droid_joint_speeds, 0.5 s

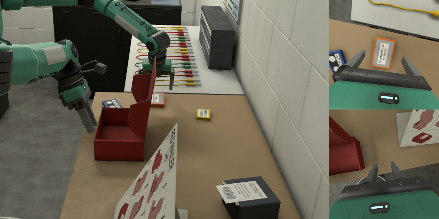R joints 101 52 -113 134 -118 81 -94, 484 -235 183, 37 -14 -92, -2 -99 14, 40. L joints 86 38 -107 79 79 -80 135, 673 323 68, -1 26 -96, 100 1 0, 110. Torso joints 710. Base. Camera 631 -1336 773, 4 90 -44, 100 -3 4

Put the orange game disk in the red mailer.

[0.00, 0.00, 0.00, 0.00, 0.00, 0.00, 0.00, 0.64, -0.05, -0.01, 0.00, -0.03, -0.03, 0.04, -0.01, 0.00, 0.000, 0.000, 0.000, 0.000]
